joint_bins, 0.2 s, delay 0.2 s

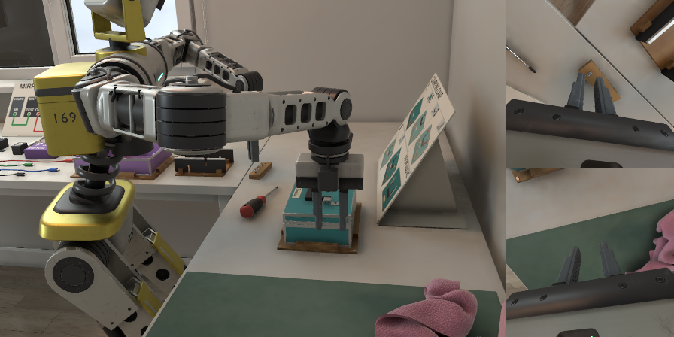R joints 101 59 -107 109 -88 80 -27, 421 -269 132, 0 0 -100, 97 -25 0, 30. L joints 97 82 -118 130 77 -73 66, 301 315 65, 0 0 -100, -26 96 0, 16. Torso joints 349. Base. Camera 281 -1114 552, 1 94 -34, 100 -3 -6

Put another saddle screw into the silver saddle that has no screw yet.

128 128 128 128 128 128 128 70 121 124 125 124 122 136 130 37 128 128 128 128
